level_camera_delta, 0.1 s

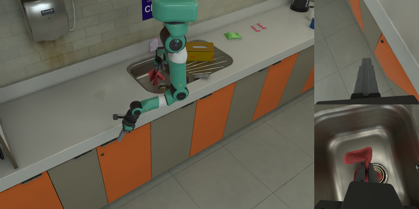R 5 1227 1735, -12 91 39, 96 0 27, 7. L -208 1214 1049, -43 90 -9, -20 0 98, 0. Base. Camera 2132, 0 67 74, 100 0 0

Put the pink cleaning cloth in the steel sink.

R512560506490507497499 L500500500500500500501 B500500500
